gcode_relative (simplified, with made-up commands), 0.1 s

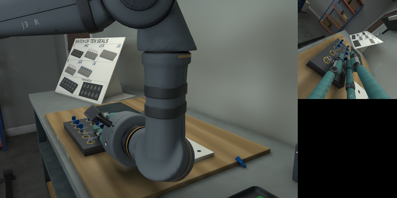R 415 8 59, 0 99 -12, 0 12 99, 22. Base. Camera 223 -592 278, 47 85 -25, 87 -49 -4

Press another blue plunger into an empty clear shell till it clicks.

G91 G1 X0.2 Y0.4 Z-0.1 A-0.2 B0.0 C0.0 S12.8
